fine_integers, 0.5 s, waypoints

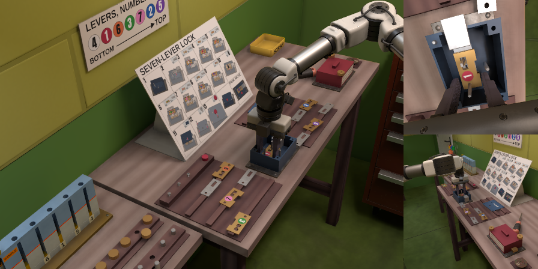R 666 128 28, -1 0 -100, -99 -11 1, 37. Base. Camera 107 1068 882, 52 -61 -59, -78 -63 -4
66609,12817,2751,23422,-20892,-122,3712,0,0,0

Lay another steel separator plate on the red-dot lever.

66344,7625,8373,23356,-20995,-100,3712,-1,1,0
